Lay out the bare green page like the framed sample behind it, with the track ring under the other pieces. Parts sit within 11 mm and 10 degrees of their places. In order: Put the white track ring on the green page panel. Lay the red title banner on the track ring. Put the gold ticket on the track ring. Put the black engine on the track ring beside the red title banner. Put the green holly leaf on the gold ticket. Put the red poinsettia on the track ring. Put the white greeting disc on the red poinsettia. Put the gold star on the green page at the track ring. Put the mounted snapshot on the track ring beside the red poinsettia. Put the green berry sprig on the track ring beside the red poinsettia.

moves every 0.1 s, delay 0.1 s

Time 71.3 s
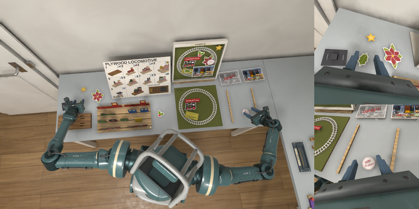C573 R651839342463571560585500553055e636782244 L363837357492571570599500511045e372758255

hold
L500501500500499500500
hold
hold
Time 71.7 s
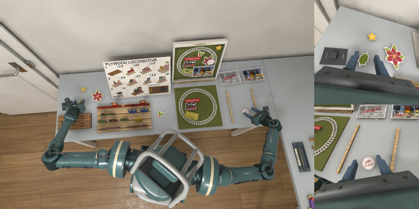C573 R651839342463571560585500553055e636782244 L362838357490571570599500513045e372759256

hold
L498504503
L496509506
L497513506
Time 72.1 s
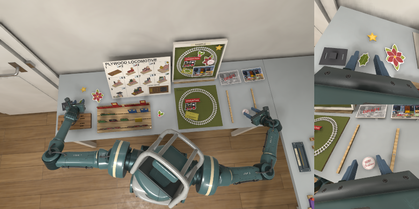C573 R651839342463571560585500553055e636782244 L362839358490570570599500514045e372759256

L498515503
L499513501
L500511501
L500508500
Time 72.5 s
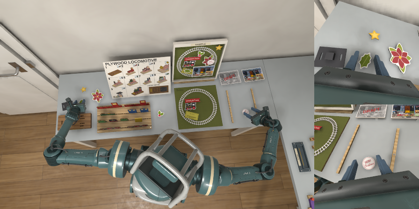C573 R650839342463571560585500553055e636782244 L361845359490571570599500514045e372761261

L500505500
hold
hold
hold
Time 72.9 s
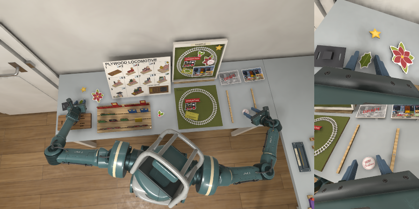C573 R651839342463571560585500553055e636782244 L361847359490570570599500514045e372762262

L500500500500500500494
hold
hold
L500500500500500500494
hold
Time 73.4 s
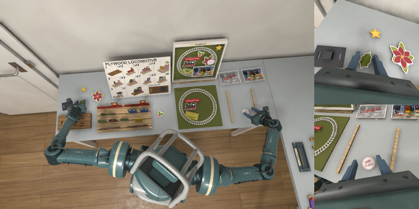C573 R651839342463571560585500553055e636782244 L361847359490570570599500514035e372762262

L500500500500500500494
hold
L500500500500500500494
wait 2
L500490500
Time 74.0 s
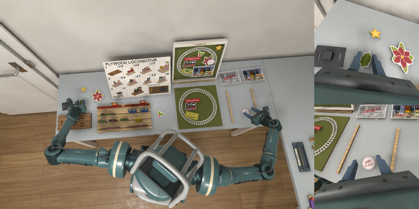C573 R651839342463571560585500553055e636782244 L361847359490570570599500514032e372762262

L501478500500502500500
L504464499500504500500
L508454499500507500500e501484479
L517450499500509500500
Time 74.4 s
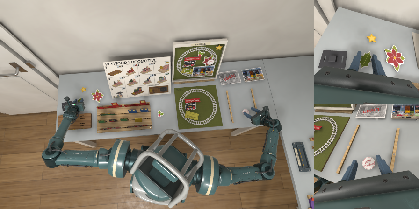C573 R650839342463571560585500553055e636782244 L362836359493571570599500510032e372757259

L528451498500510500500
L540462497500511500500
L550473495500511500500
L556483495500512500500e501499492
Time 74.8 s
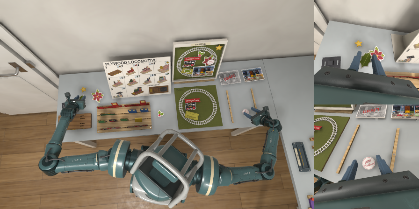C573 R651839342463571560585500553055e636782244 L375818358503571571600500495032e373753249

L559489494500512499500e500501495
L559493494500512499500e500502502
L561496494500513499500e499502506
L561498494500513500500
